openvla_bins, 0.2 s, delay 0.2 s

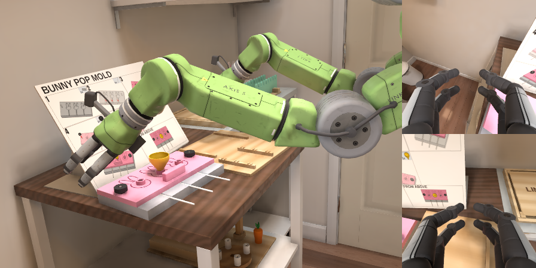R 17 -88 1198, -62 59 51, 43 -29 86, 16, tips 18 -16 147, 18 16 146, -18 16 147, -18 -16 147. L -229 69 752, -68 65 34, 19 -30 94, 37, tips 19 26 146, 18 -26 147, -18 -26 146, -18 26 146. Base. Camera 396, -7 -95 -30

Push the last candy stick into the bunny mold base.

done
